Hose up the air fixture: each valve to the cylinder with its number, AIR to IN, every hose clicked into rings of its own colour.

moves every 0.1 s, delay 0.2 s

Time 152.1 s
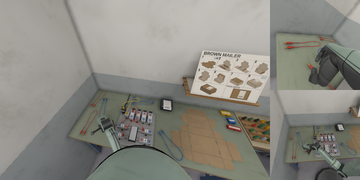C546 R428712342484598489450501587015t522532629i523580630m508552590r487548580e500668251 E507546

R501512502
R500513500
R500511499
R500509500
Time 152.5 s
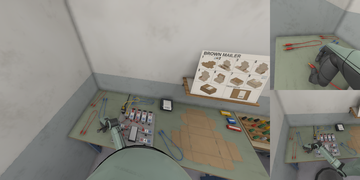C546 R427719344471594483451500587015t522532629i523580630m508552590r487548580e500668252 E507546

R500506500
R500503500
hold
R500501500
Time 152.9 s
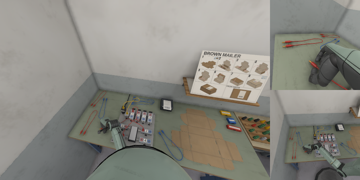C546 R427723343471594483451500587015t522532629i523580630m508552590r487548580e500668252 E507546

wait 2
Rt500503500i500497500
Rt500505500i501495500
hold
Ri501495500
Ri500495500
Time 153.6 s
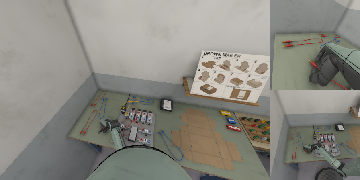C546 R427723344471594483451500587012t522534628i523578630m508552590r487548580e500668252 E507546

Rt500501500i500495500
Rt499502500i500495500
Rt500503500i501495500
Rt500503500i501495500
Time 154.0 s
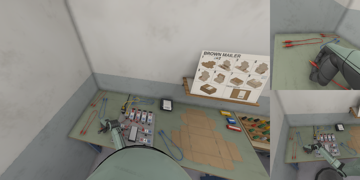C546 R427724344471594483451500587006t523537628i524572630m508552590r487548580e500668252 E507546

Rt500500499i500499499
Rt500503499i500497498m500500497r500501498
Rt501506497i501495496m500499496r500500496
Ri501494497
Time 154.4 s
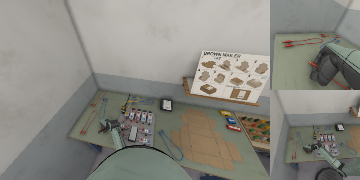C546 R427723344471594483451500587003t522539628i525568631m508553590r487548580e500668252 E507546

Rt501506498m500500496r500500496
Rt500503500i500497500m500500496r500500497
Rt500502500m500500496r500500497
Rm500500496r500501497
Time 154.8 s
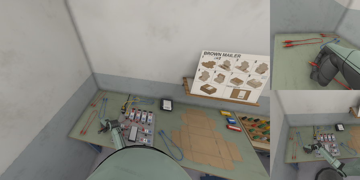C546 R427724343471594483451500587000t522540627i525567630m508552585r487548575e500668252 E507546

R500495500r500501497
R500486500t501503499m500501497r500501498
R503476504502498499500t501504499i501496498r500501498
R508468509505494498500
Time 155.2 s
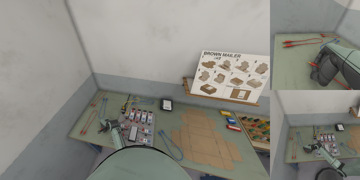C546 R427723343471594483451500587001t522540628i525567631m508552580r487549571e500668252 E507546

R513463515509489496500t500505499i501495498r500501499
R519463520512485494500t500504499
R522463522513483493500t501505498m500501499r500501499
R524464522514482493500t501506498i501494497m500501498
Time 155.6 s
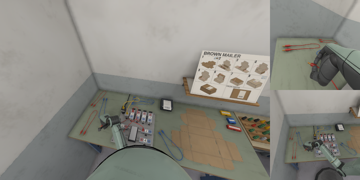C546 R431709348475596489443495582000t522540628i525566631m508553578r487550569e500668254 E507546

R527466521515482493500t501507497i501494496r500501499
R531469521515483493500i501493496
R536475519515483493500t501508496i502492495
R540481517516483493500r500500499
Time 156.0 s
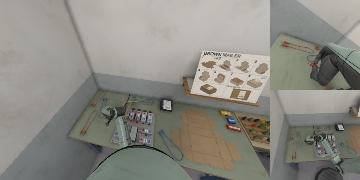C546 R440695357485599503425487564001t522540629i525566631m508554577r487551568e499667261 E507546

R543489515516483494500m500500499
R545493514516483494500
R546497514516484494500
R547500513515485494500
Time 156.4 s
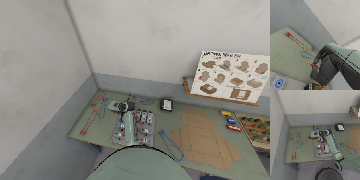C546 R460685367491596527408482535000t522541629i526566631m508554576r487552567e502666265 E507546

R547502511515486494500
R547502511516486494500
R547504511516486494500
R547505510516486494500
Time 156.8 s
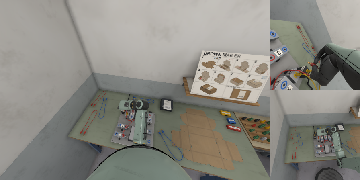C546 R480684373490587548402484508000t522541629i526566631m508554575r487552567e507666268 E507546

R546507510516486494500
R545510509516487495500t501507497i500493496
R536517507512490496500t501508496
R519526504507495497500t501507497i501494497
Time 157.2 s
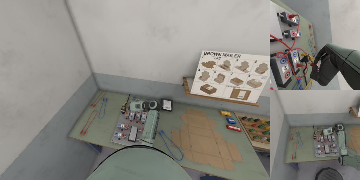C546 R501685379483574566402493483000t522541629i526566631m508554575r487552567e513664272 E507546

R506529501t501508496i502493496
R500524500
R499515499500500499500
Rt501507497i500494496
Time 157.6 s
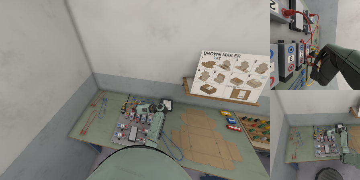C546 R511695381479565573404499472000t522541629i525566631m508554575r487552567e517663273 E507546

Rt501504498i500496498
R500500500m500500501r500500501
Rm500500502
Rr500499502
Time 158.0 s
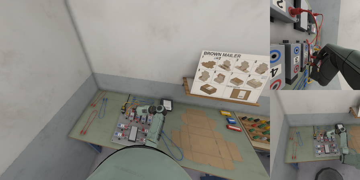C546 R511699381479565573404500472000t522541629i525566631m508554575r487552567e516663273 E507546

R498501501
R495503502499500502500
R494505503
R497506502500500501500
